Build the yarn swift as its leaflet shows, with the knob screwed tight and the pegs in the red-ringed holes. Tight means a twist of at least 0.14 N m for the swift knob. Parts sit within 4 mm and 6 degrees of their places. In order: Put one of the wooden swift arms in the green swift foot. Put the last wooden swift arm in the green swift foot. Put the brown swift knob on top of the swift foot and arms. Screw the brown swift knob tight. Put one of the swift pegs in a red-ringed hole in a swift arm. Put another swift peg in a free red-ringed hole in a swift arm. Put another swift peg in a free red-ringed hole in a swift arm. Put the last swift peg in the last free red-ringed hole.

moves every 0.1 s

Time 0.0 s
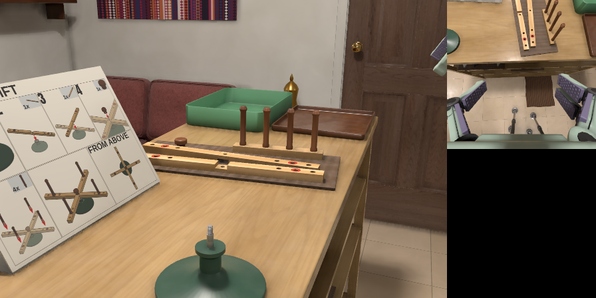C518 R600528461456586526545496589120e635537381

R500500500500500500460
R495502507500499501460e504494500
R488505519501498503460e514483500
R480508532501498505460e510477505
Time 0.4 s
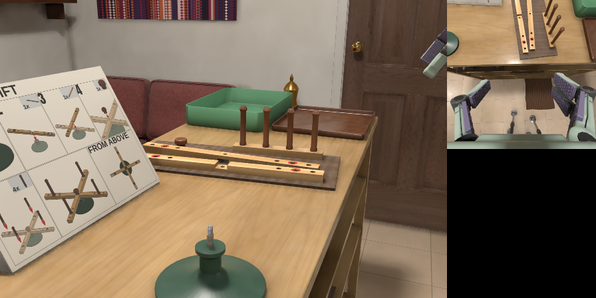C518 R597529466454585525543497590106e637534381

R475510539502497507460
R471511544502497508460e480484519
R470511545502496508460e465493525
R470510545503496508466e462496528
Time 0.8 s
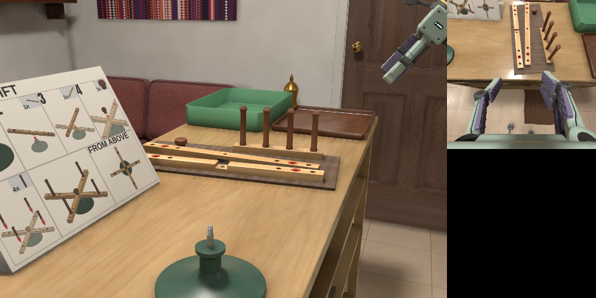C518 R586533484444579524539499592070e630527388

R471511546503497508500e456504533
R471511546503497508500e458505535
R471511546503496508500e467498535
R470511547502496508500e469498538
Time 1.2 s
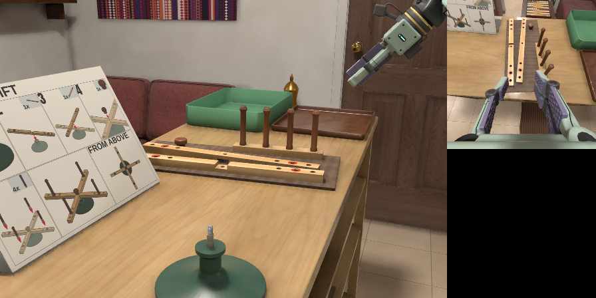C518 R574538503435573523534500594049e615527402

R471510545502497508500e469503540
R470511546503497508500e466511543
R471511545503496508500e470511543
R476509539502497507500e479506537
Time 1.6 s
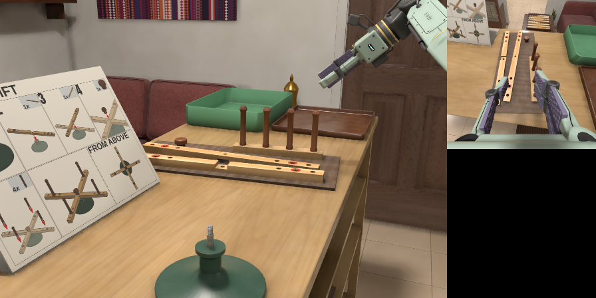C518 R562543521427565522529500596049e602529420

R481507530501498506500
R488504518501499504500
R495502508
R499500502501500501500
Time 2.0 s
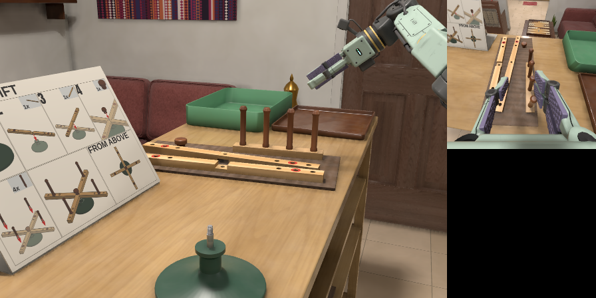C518 R558544528424562521527501596049e599529427

hold
hold
B502503500
B506510500
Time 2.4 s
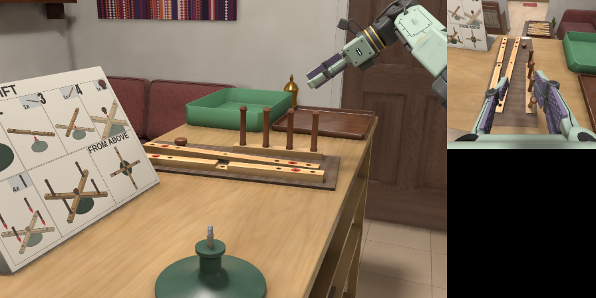C518 R557544527424561521527500596049e599530427

B511519500
B516528500
B520534500
B521537500
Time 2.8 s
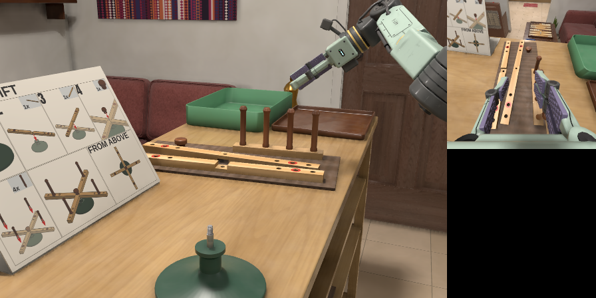C518 R544544523424561521527500596049e588530423

B520535500
B517530500
B514524500
B508514500
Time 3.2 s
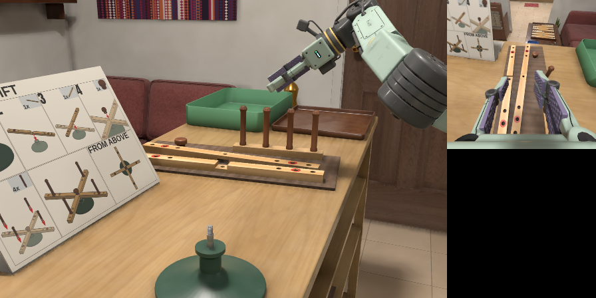C518 R531544518424562521527500596049e574530418

hold
hold
hold
hold
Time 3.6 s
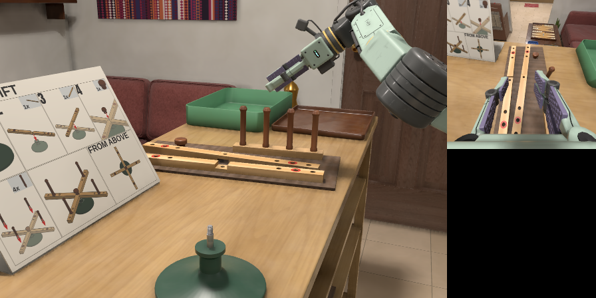C518 R531544518424562521527500596049e572530417

hold
hold
R492509497500500500503
R484519494500501501503
R476529492501501501503
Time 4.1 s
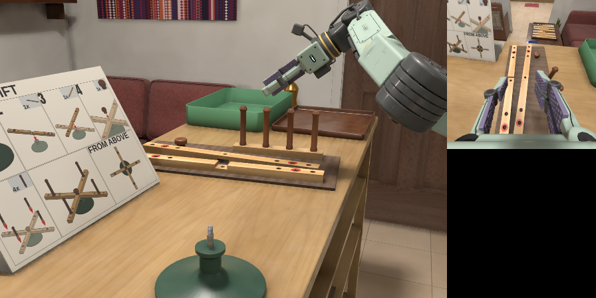C518 R528548516424561522528500596052e572532415

R472533491501501502495
R469536489501501502500
R469537489501501502500
R472537490501501502500
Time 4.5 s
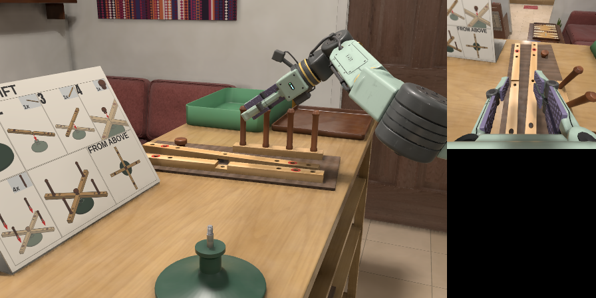C518 R516562512423559523529500596047e570542410

R475538492500501502500
R482537494
R489534496
R495529498
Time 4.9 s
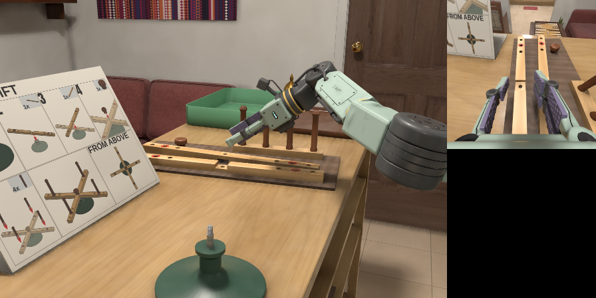C518 R508577510422558524530500595047e570552407

R498524499
R499514500
hold
hold
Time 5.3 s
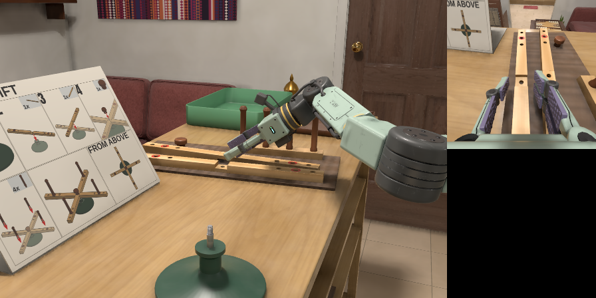C518 R507584510422558524530500595048e569556406

hold
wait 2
R501501499501501501500
R502503499
R501505499
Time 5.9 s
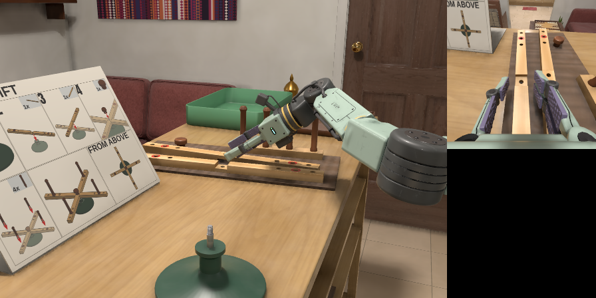C518 R508584509422557525531500595047e570556405

R500505500
R500505500
R500505500
R500505500
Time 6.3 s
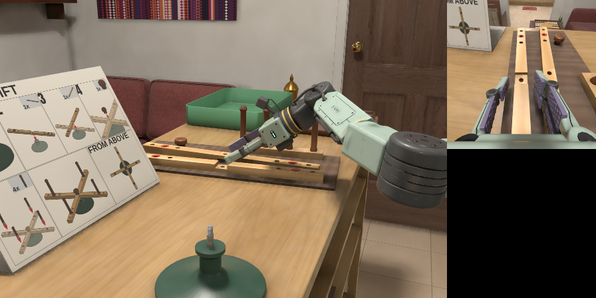C518 R508586510422557525531500595047e570557405

R500506500
R500506500
R500505500
R500505500
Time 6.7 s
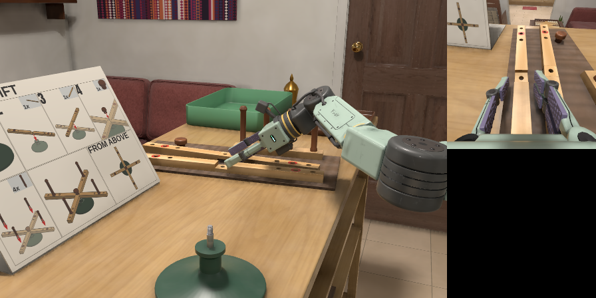C518 R508588510422557525531500595047e569559405

R500505500
R500505500
R500505500
R500505500
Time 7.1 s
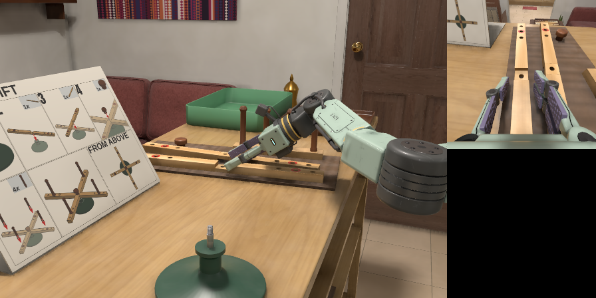C518 R507590510422557525531500595047e569560405

R500506500
R500507500e500500500
R500500500e500499500
hold
